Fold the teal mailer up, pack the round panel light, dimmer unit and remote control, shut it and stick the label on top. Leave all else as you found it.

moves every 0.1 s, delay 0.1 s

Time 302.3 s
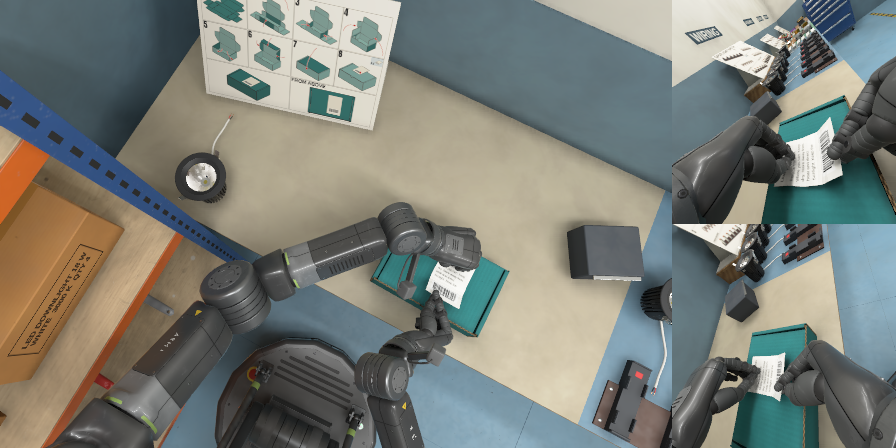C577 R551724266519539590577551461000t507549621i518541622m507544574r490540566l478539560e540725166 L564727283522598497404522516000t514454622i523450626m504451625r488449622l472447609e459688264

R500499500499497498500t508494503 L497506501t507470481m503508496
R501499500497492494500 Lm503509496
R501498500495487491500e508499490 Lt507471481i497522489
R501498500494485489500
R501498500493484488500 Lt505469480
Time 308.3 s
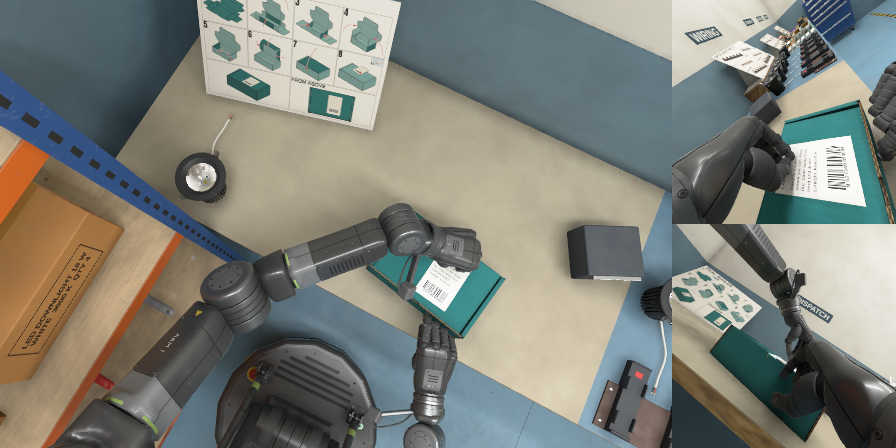C577 R547738253512562578510421561012t515527625i515565625m506544574r490540566l479540559e582699140 L564728283522598497404522516000t514457619i523449626m503454623r488449621l472447609e458688264

Ri499503501
hold
L498506500499501501500i499503499
Ri499504501 L494506496499504501500e496500503
L489506491499507501500e490500506
Ri499505501 L484507487500509501500e487502506
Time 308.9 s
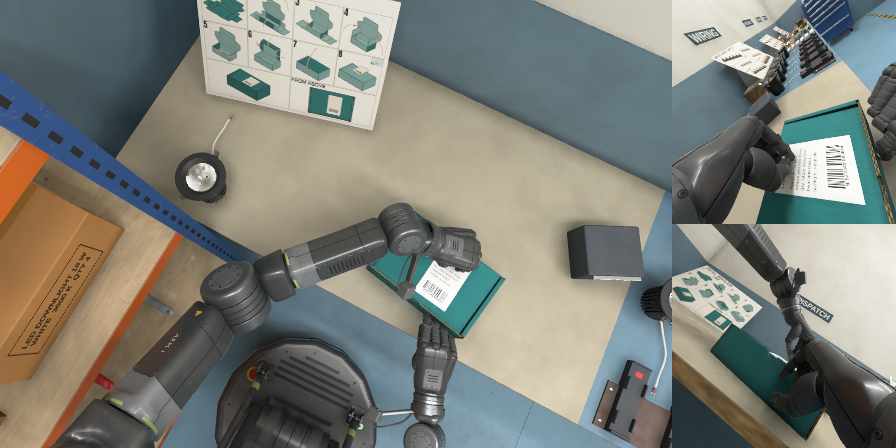C577 R547738253512562578510421561012t515527625i515564625m506544574r490540566l479540559e582700140 L563727282522598497404522518000t514457619i522450625m503453624r488449622l472447609e458688265

L483507485499510501500e488505503
L483507485499511501500
Ri499506501 L483507485499511501500t502486495i499509497m500503499
R501499502 L482507486499511502500t504473486i498517492m501507496
L482507485499511502500t505469482i498519490m501509495
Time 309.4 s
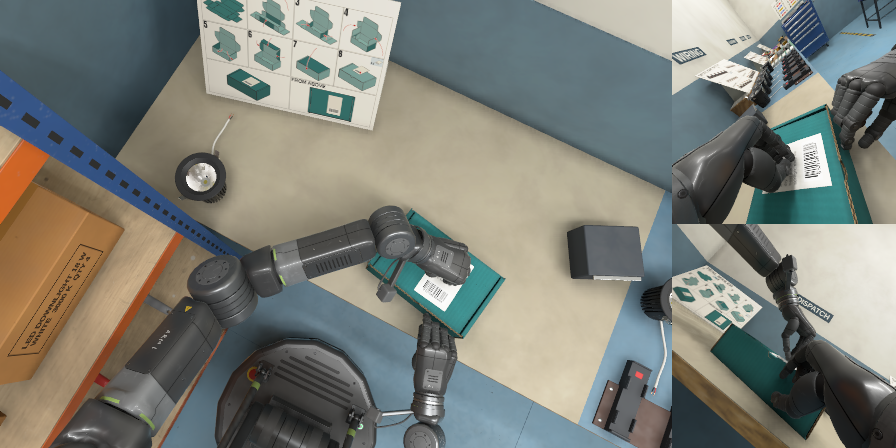C577 R547738253512562578510421561012t515527625i515565625m506544574r490540566l479540559e582700140 L557727275521597494408522534000t512457619i522451625m501448626r488449622l472447609e452689267

Ri499507501 L483506485499511502500t504481490i498513494m501506498
L483506485499511501500t503490494i501507497m501505499
L484506486499510501500t503499498i503502499m501504499
L484506487499509502500t502507501i503498501m501502500
L489505492500506502500t500508502i501496502
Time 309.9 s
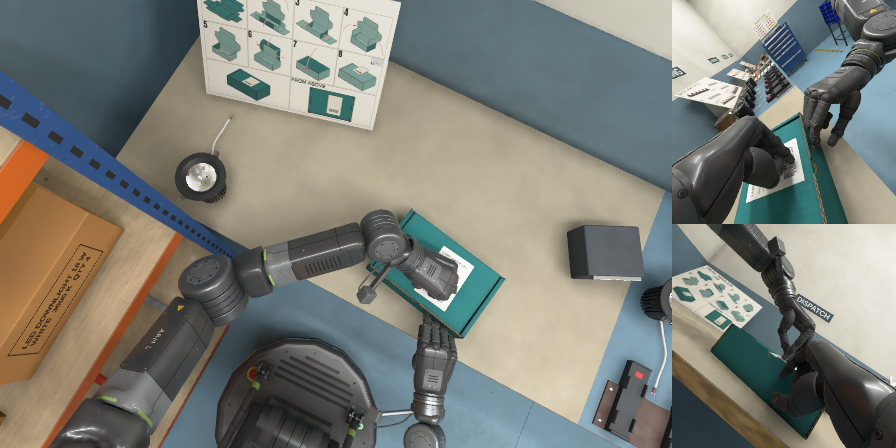C577 R547738253512562578510421561012t515527625i515565625m506544574r490540566l479540559e582699140 L550728268520597490416522549000t511450617i522455624m501447626r488449622l472447609e447692267

Ri498508501 L494505496t500507502
hold
L497505500499501501500t502496498i500502499m500502500
Lt503480491i499510496m501506498
Lt506468481i498517491m501510495
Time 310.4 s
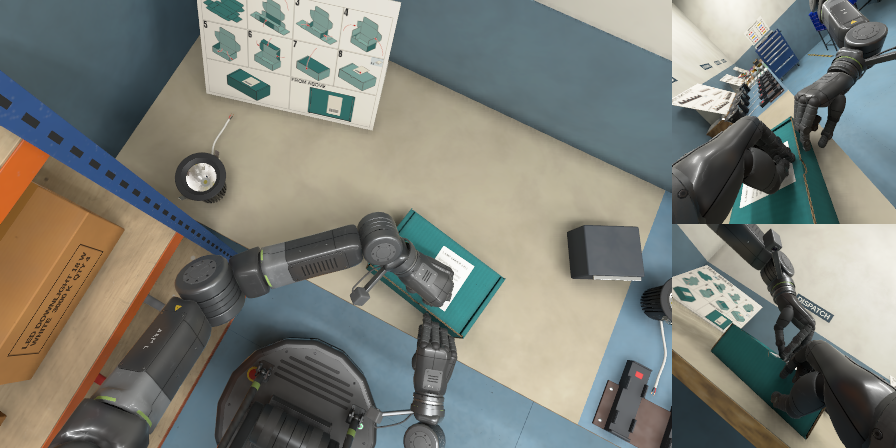C577 R547738253512562578510422561012t515527625i515565625m506544574r490540566l479540559e582699140 L547728266519598489418522553000t511458618i523453624m501448626r488449621l472447609e446692267

R501499502500500500500 Lt504476487i498511495m501508497
Ri498508501 Lt502490495i499503499m501506498
Lt502503502i503500500m501503499
R500496499i499508500 L497499503t501511506i505497501m501501500
R498493492 L497489508t499516508i502493502m500500501
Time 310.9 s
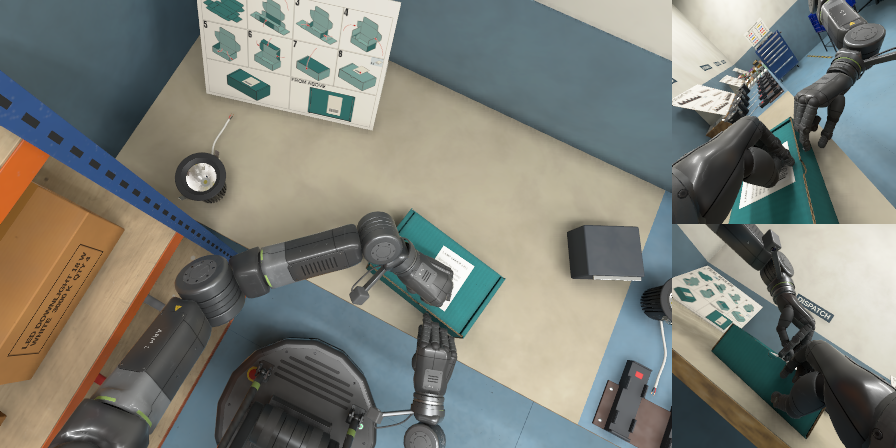C577 R547738253511562578510422561013t515527625i515566625m506544574r490540566l479540559e582699140 L547728266519598489419522554000t512443613i522459622m501448626r488450621l472447609e446692267

R497488485t500498500i499509500 L497478514500499501500t498516507i502492502m500499501l500499500
R498484480i500502500 L498471519500497500500t498518507i502490503m500496501r500497500l500497500
R501480481t500497500i500497500 L498472521500495500500t498520505i502488502m500491501r500492501l501494500
R503480483i501495500 L499476521500494500500t500513503i501489501m500490501r500493500l500493500
R505481486t501497500i501498500 L499479521500494500500t501509502i500491500m499491501l501493500
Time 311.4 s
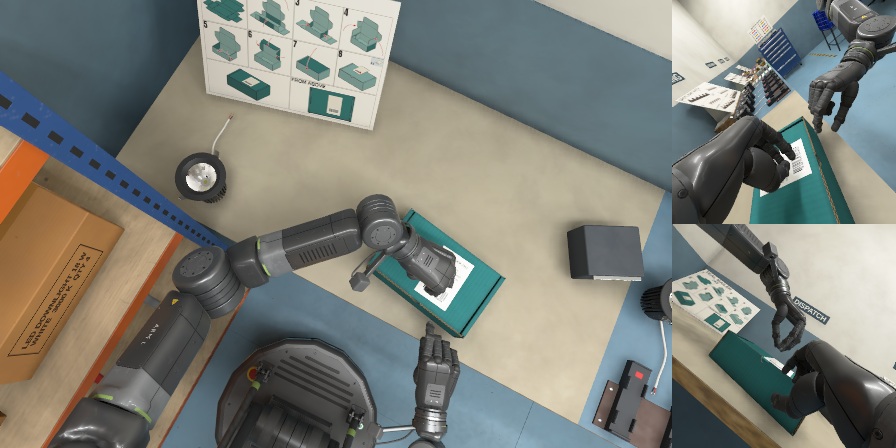C577 R547733247512562578510422561018t515526625i514575626m506544574r490540566l479540559e584694135 L547720272518598489417521552000t510460620i524450625m501446627r488448621l472446609e446687271

R505481486 L499480521500494500500t502504501i499494500m500494500r500495500l500493500
R505481486t500496500i500502500 L500480521500494500500t502504501i498494500m500495499r500493500l500493500
R505481486e511477493 L500480520500494500500t502502501i498496500m501497499r500495500
R505481486t500496500i500503500e511476494 L500480520500494500500t502504501i498494500m501497499r500495500l500494500
R505481486 L499480520500494500500r500495500l500496500
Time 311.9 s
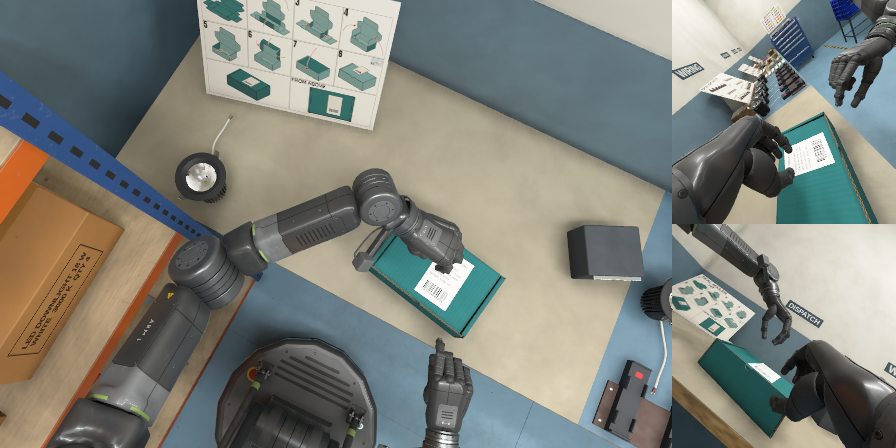C577 R550723238512562578510422561022t515521625i515573626m506543574r490540566l479540559e589684130 L547709283519598491412521542022t512472623i523437625m501434627r488437622l472434609e447681274

R505482487t500497500i500503500 L499481520500494500500t501504500i499495500m502497499r500494500l500495500
R504483488 L499482519500494500500
R503486491 L500486514500495500500t501502500
R501492495 L500492507t501500501
L499497502
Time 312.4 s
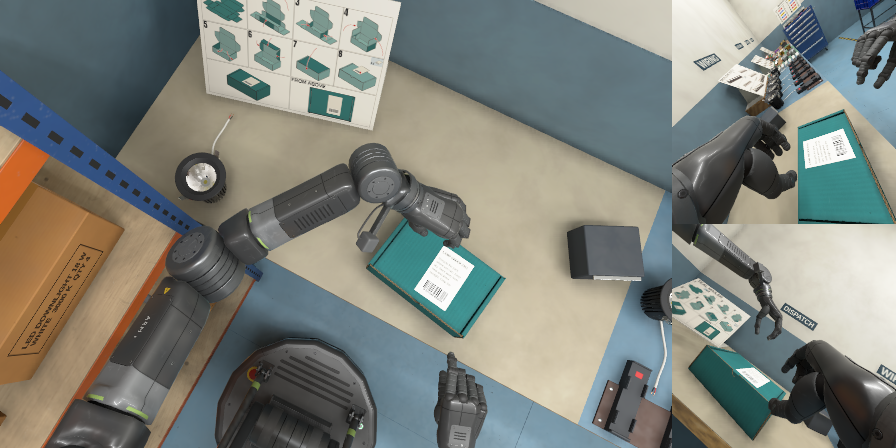C577 R552715232511562578510422561027t515518625i515576626m506543574r490540566l479540559e594672127 L547701292520598492408521533031t514476624i522431625m504430626r488431622l472428609e448675276

hold
Li499500500
Lm500501500
hold
hold
L499500500
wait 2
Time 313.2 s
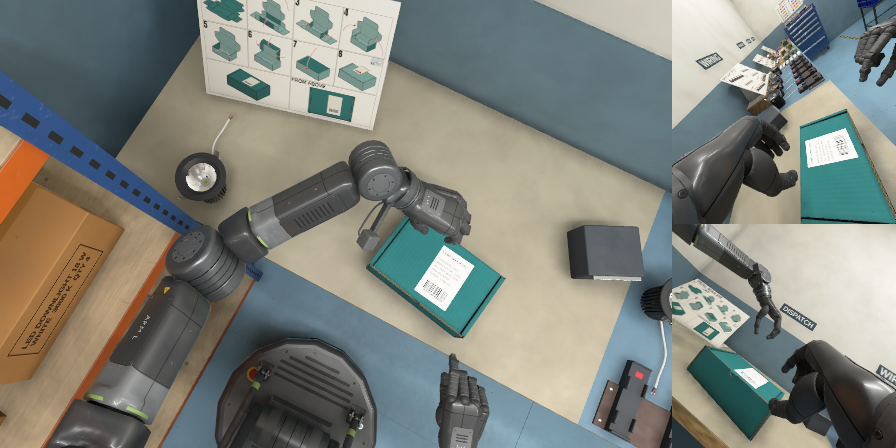C577 R553715232512562578510422561027t515518625i515576626m506543574r490540566l479540559e594672127 L547700293520598493408521532030t515476625i521430625m504431626r488430622l472428609e448675276

hold
hold
hold
hold
hold
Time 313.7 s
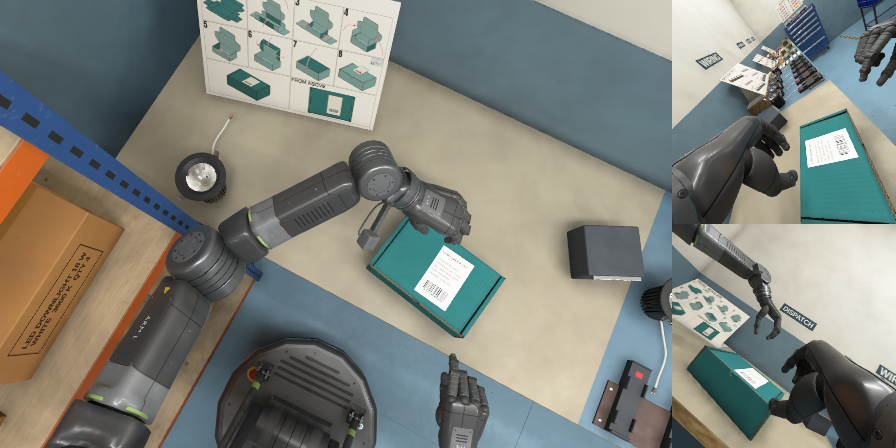C577 R553715232512562578510422561027t515518625i515576626m506543574r490540566l479540559e594672127 L547700293520598493408521532030t515476625i521430625m504431626r488430622l472428609e448675276

hold
hold
hold
hold
hold
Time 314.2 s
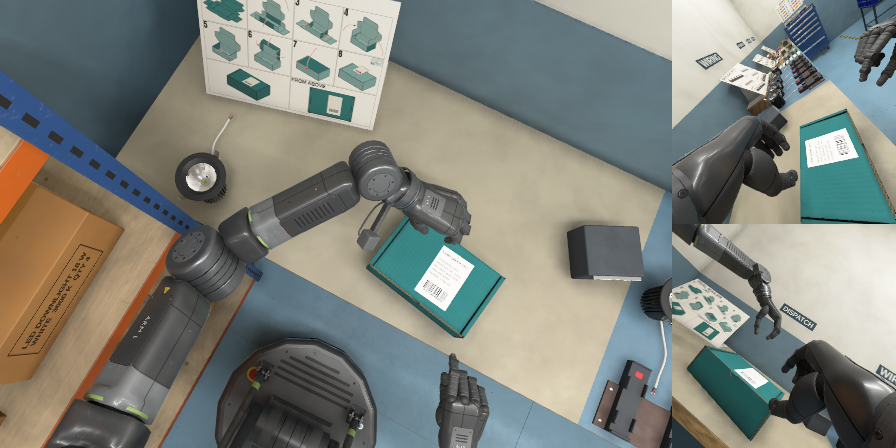C577 R553715232512562578510422561027t515518625i515576626m506543574r490540566l479540559e594672127 L547700293520598493408521532030t515476625i521430625m504431626r488430622l472428609e448675276

done
